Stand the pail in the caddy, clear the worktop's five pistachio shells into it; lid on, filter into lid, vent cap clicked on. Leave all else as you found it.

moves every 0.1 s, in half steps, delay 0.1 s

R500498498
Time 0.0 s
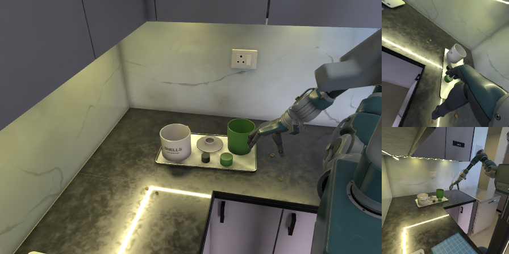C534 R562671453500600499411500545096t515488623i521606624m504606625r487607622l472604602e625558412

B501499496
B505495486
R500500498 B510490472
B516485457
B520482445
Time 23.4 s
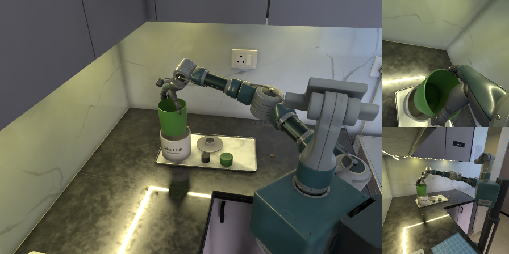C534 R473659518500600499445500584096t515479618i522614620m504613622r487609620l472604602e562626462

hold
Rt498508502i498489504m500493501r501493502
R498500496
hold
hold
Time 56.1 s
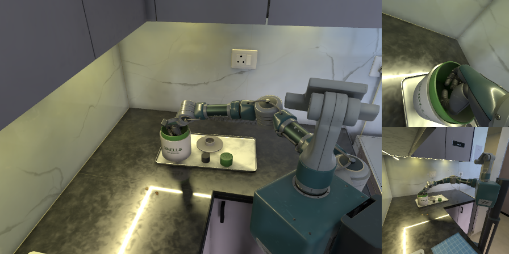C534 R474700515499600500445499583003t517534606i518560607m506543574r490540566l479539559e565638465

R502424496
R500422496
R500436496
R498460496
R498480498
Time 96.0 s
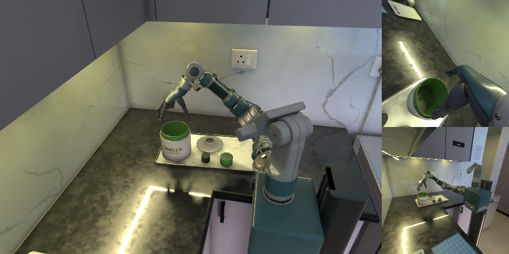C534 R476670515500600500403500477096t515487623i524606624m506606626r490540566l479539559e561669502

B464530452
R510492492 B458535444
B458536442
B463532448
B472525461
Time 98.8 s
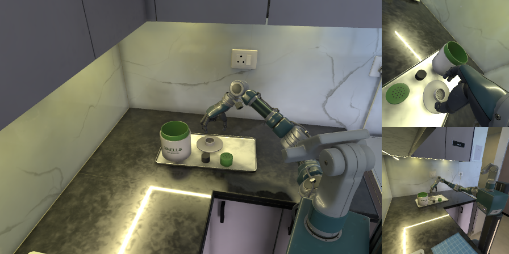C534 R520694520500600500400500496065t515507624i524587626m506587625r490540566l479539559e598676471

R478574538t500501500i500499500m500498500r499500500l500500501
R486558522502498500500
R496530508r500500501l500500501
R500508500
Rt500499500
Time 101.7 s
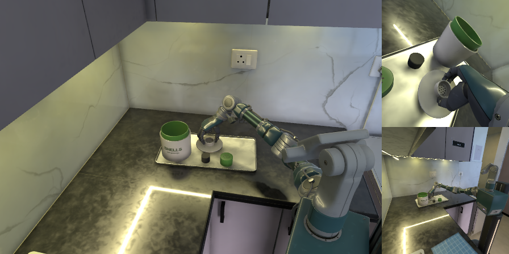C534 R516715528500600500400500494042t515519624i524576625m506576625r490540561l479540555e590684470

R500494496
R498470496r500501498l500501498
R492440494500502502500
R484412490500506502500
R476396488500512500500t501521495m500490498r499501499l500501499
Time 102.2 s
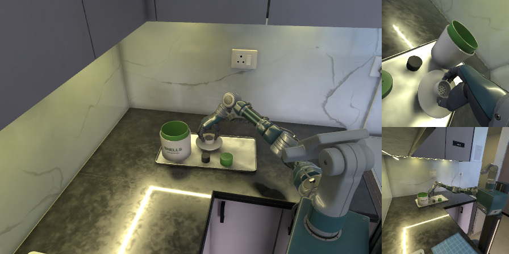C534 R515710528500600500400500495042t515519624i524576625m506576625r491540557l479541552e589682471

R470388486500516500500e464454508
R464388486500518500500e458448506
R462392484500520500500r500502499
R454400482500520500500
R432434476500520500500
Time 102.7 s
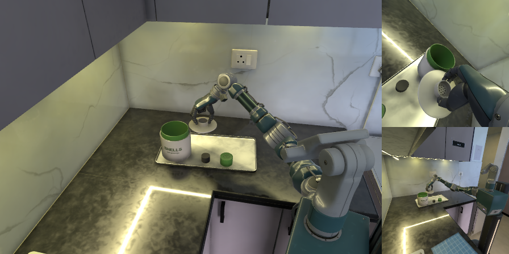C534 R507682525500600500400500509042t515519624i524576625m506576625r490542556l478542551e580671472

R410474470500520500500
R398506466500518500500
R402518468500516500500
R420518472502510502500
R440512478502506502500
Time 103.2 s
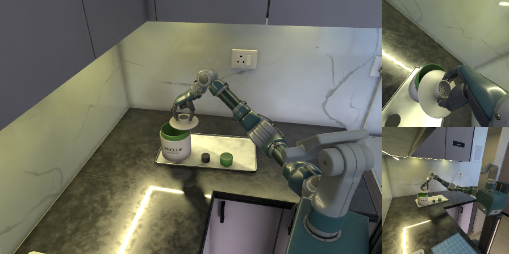C534 R484676519501600499403501525042t515519624i524576625m506576625r490543556l478542551e563666470

R470506486
R490500492
hold
hold
hold
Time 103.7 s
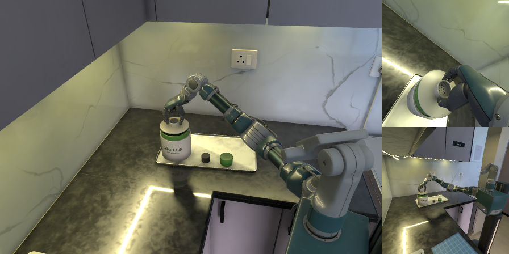C534 R476678516500600500404500528042t515519624i524576625m506576625r490543556l478542551e558667468

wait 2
R502500496
R504502494
R504504494
R502506496
R502508498t503521495
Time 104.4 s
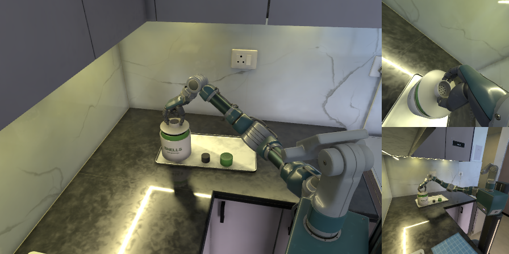C534 R476679516500600500404500528042t515519624i524576625m506576625r490543556l478542551e558668468

R502510496
R502510496
R500508496
R500506496
R500508496
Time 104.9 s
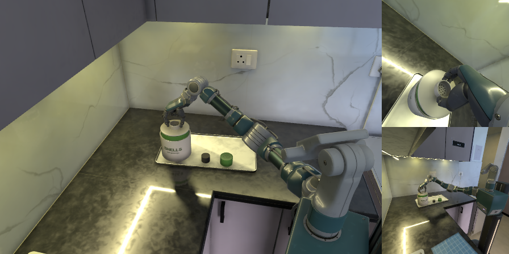C534 R476681516499600500404499528041t516519624i524576625m506576625r490543556l478542551e559669468

R502510498
R502510498
R502512496
R502516498
hold
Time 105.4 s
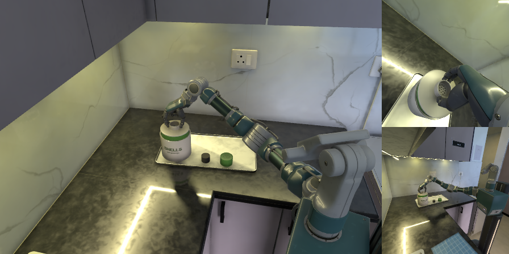C534 R476682516499600500404499528041t516520624i524576625m506576625r490543556l478542551e559670468

R500498498500500500500
hold
Rt500521495
hold
hold
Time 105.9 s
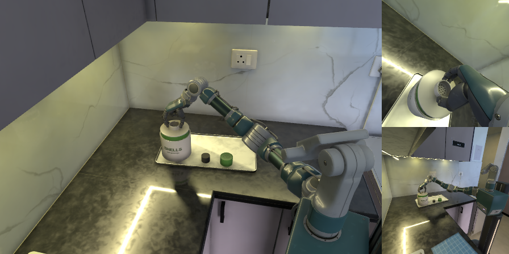C534 R475682516499600500404499528041t516520624i524576625m506576625r490543556l478542551e559670468

hold
Rt500520496i499490499
R502500496500500498500t500509499i500495500m500495499
Rt500499500i500500499m500499500
Ri500501500m500501500
Rt500499500i500502500m500502500
Rt500499500i500502500m500502500
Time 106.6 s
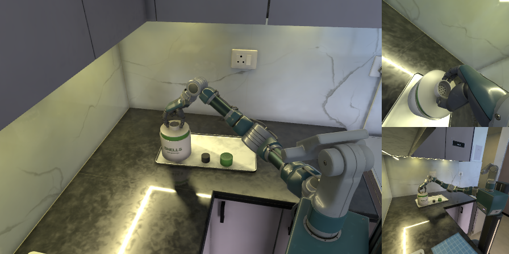C534 R476682516500600500404500528045t516518624i524578625m506577625r490543556l478542551e559669468

Rt500497500i500503500m500503500
R502498496t500490500i499508500m500509500r500499502l500499501
Rt499491500i499507500m500507500r500498506l501498505
Ri500504500r500499505l500498504
Rr500499503l501498504
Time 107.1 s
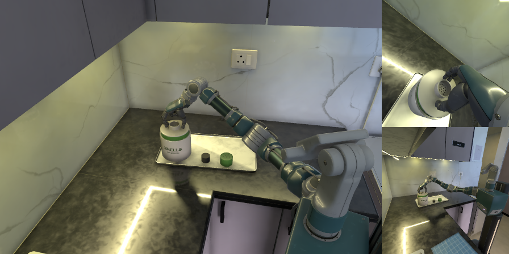C534 R476682516500600500404500528062t515509624i524586625m506586625r490541560l479540554e559670468

Rr500498503l501498503
Rt500502500m500499500r500499505l501500504
R502482496
R502456496t500508500i499497500m500497500r500501502
R514430490t500503500r500500501l500500501
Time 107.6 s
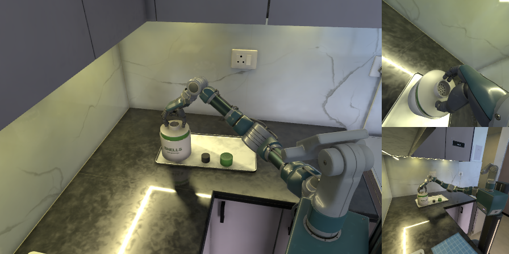C534 R476681516500600500404500528062t515509624i524586625m506585625r490540565l479539559e559669468

R534418480t500505500m500497500
R560432470t501512499i500493500m500493499r500500498l500500498
R584462460t500502500i500499500m500499500r499500500l500500499
R590504456t500496500i500499500l500500501
R584540458m500502501r500500501l500500501
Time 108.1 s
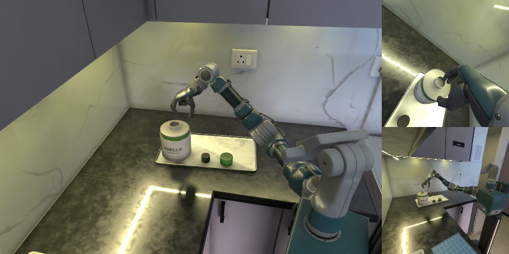C534 R489665510500600501404499528046t516519624i523580625m506580625r490540565l479539558e566666470

R570568464e604546508
R554586470498500498500
R542598476
R532604480
R528602484
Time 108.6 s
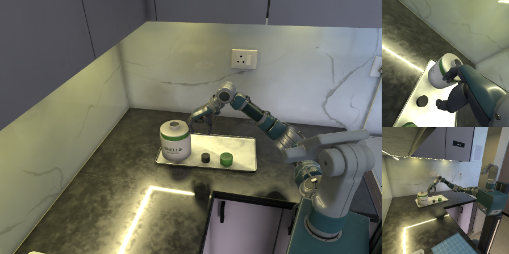C534 R505686502500600500404500528054t515512624i523581625m506581626r490540566l479539559e592677472

R524600486
R520588488
R514570490
R508542494
hold
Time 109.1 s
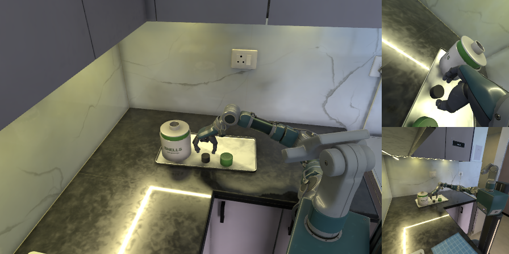C534 R510709500500600499404500528054t515512624i523581625m506581626r490540566l479539559e608680469

R500502498
hold
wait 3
R500508498
R500518498
R500520498
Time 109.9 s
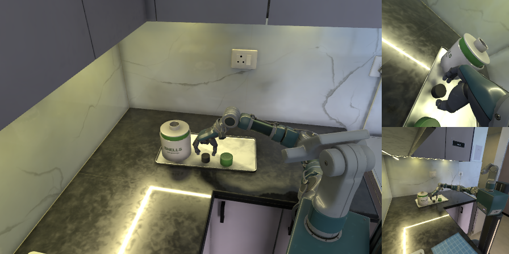C534 R510710500500600499404500528054t515512624i523581625m506581626r490540566l479539559e609680468

R500516498
hold
hold
hold
Rt500506500i500495500m500494499
Rt500512500i500489500m500488499
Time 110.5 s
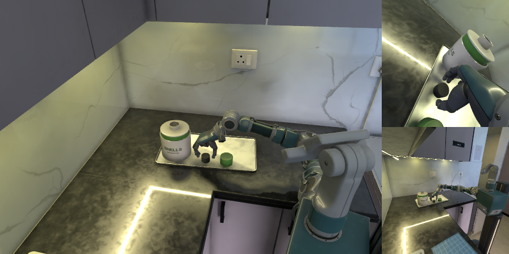C534 R510714500500600499404500528054t515512624i523581625m506581626r490540566l479539559e609680468

Rt500513500i500488500m500488500
Rt500501500i500499500m500499500
Rt500504499i500499499m500499499r500500499l500500499
Rt500509498i500497499m500497498r500500497l501500497
Rt501512498i500494499m500494499
Rr500500497
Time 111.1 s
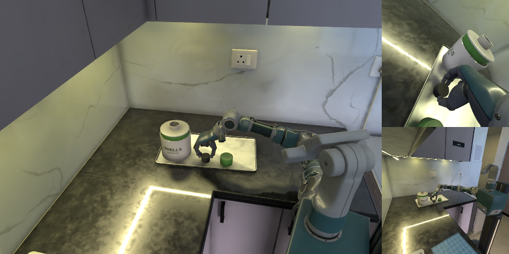C534 R510714500500600499404500528036t515521624i523572625m506573625r490540565l478539559e609680468

Ri499494499m500494499r500500497l501500498
Rl500500498
Rr500500497l500500498
R498484498r500500497l500500498
R494460500
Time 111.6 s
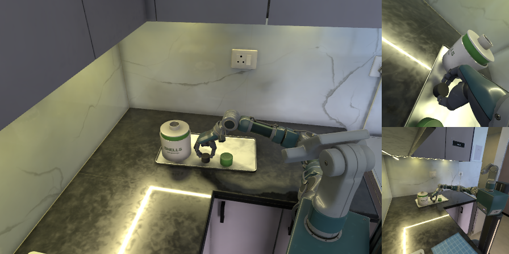C534 R510714500500600499404500528034t515523624i523571625m507571625r490540560l479539555e609680468

R484432504r500501498l500501498
R472410510
R462400514
R458398514r499501499l500501499
R458398516
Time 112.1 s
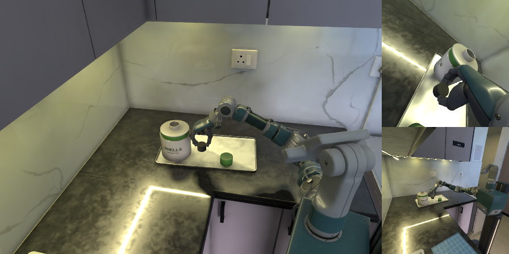C534 R504696503500600499404500528034t515523624i523571625m507571625r490541558l479540552e597681470

R456398516502500500500
R454402518r500501499l500501499
R450404520
R440430524
R424474530
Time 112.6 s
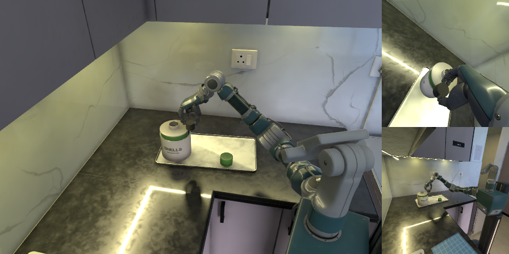C534 R492670508501600500404501528034t515523624i523571625m507571625r490542556l478542551e572671471

R424510532
R438524528
R462522518
R484512506
hold
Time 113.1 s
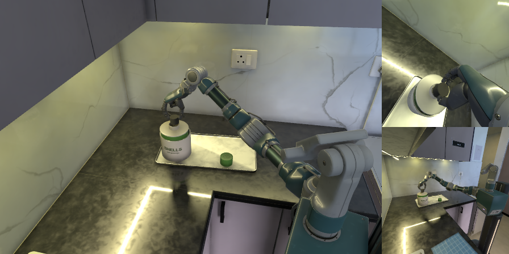C534 R476670515501600499404501528034t515523624i523571625m507571625r490542556l478542551e554662467

hold
R502498498
hold
hold
hold
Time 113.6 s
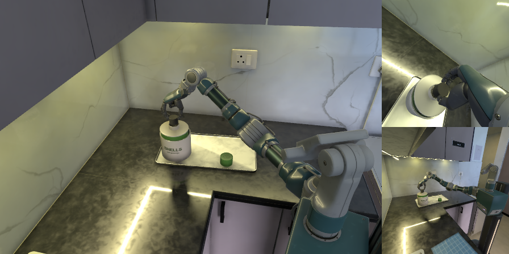C534 R475671516500600500404500528034t515523624i523571625m507571625r490542556l478542551e554662466

R502500496
R500504498
R500506500
R500508498
R502510496
R502510496
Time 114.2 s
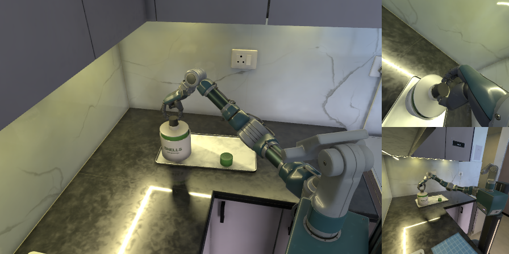C534 R474672516500600500404500528034t515523624i523571625m507571625r490542556l478542551e554663466

R502510496
R500510496
R500510496
R502510496
R502508496
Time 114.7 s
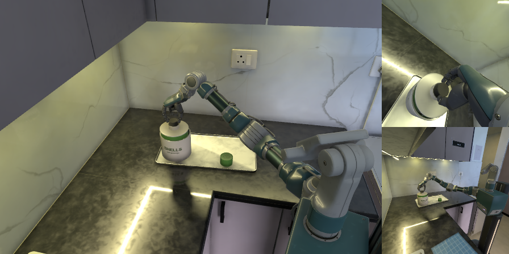C534 R474676516501600500404500528034t516522624i523571625m507571625r490542556l478542551e555665467

R502506496
R500506496
R502506496
R502506496e506498502
R502508498
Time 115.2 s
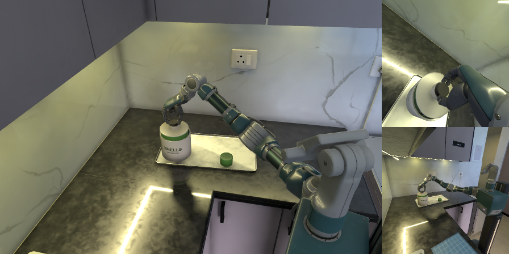C534 R474677516500600500404500528034t516523624i523571625m507571625r490542556l478542551e555667467

R502508498
hold
hold
R500498498500500500500
hold
hold
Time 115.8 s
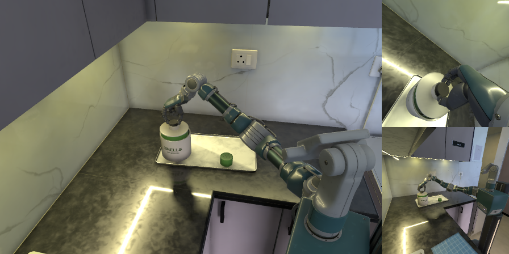C534 R474677516500600500404500528034t516523624i523571625m507571625r490542556l478542551e556666467

R502500496
R502498496
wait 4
Rt500505499i500498500m500497499
Rt500499500i500499500m500499500
Ri500501500m500501500
Rt500499500i500502500m500502500
Rt500499500i500503500m500503500
Rt500497500i500503500m500503500
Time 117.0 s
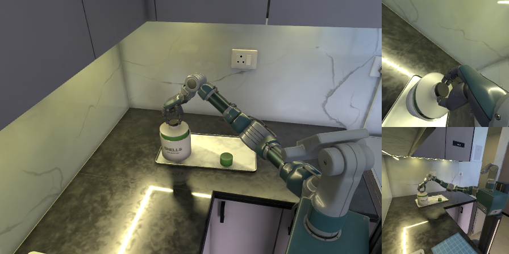C534 R474677516500600500404500528038t515520624i524573625m507573625r490542556l478542551e556666467

Rt500492500i500508500m500508500r500500503l500499503
Rr500499504
Rr500497505l501498506
Rr500499506l500499503
Rl500500503
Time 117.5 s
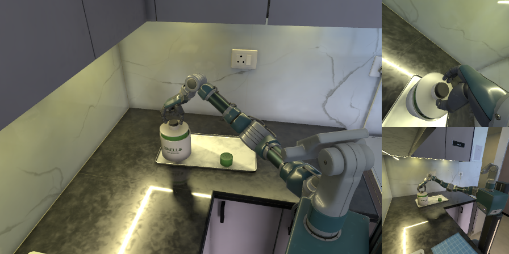C534 R474677516500600500404500528053t515513624i524581625m507581625r490540561l478540555e556666467

Rr500501503l500500502
R508486494500498500500t500495500i500505500m500505500r500500502
R520464490500494500500t500491500i500509500m500509500
R546450480500486500500r500500501l501500501
R576452470500474500500i500504500
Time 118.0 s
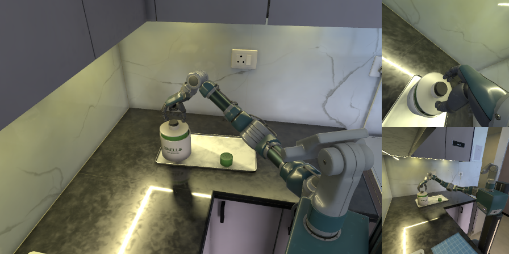C534 R477673515500600500403500525066t515507624i524588625m507587625r490540565l478540558e557665468

R594466466500466498500
R596478464500462498500l500499501
R588502466500460500500
R578528468498460500500
R568548472498460498500
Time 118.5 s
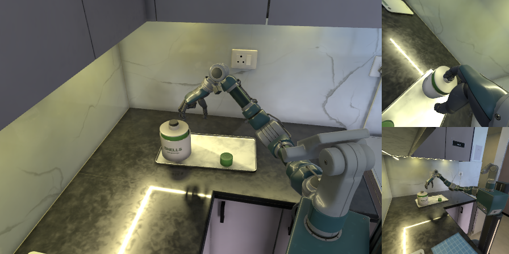C534 R500668508500600501400500494071t515503624i524590625m507590625r490540566l478539559e573668472

R562558476498460498500
R560562476498460500500
R558564476498460500500e560524498
R560566476500460500500
R560568476500460500500
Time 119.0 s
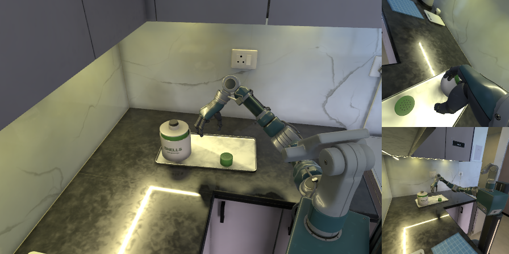C534 R516684502500600500409500459072t515503624i524590625m507590625r490540566l478539559e589677472

R562572476498462498500
R564580476498462498500
R556576478500470500500
R542564484500482500500
R524544488500490500500
